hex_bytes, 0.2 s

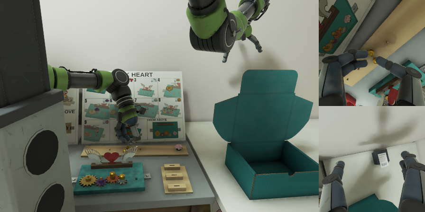R 356 115 1028, 34 81 48, 93 -37 -5, 126, tips 0 -75 146, 12 74 147, -12 74 147. L -105 431 789, 0 100 0, 65 0 -76, 15, tips 0 16 129, 12 -16 130, -12 -16 130. Base. Camera 463, 1 33 94, 100 -3 0

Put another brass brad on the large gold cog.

80080080080080080000080080080080080080080080080080B80286281281B8DCE17800800800800800800800800800800800800
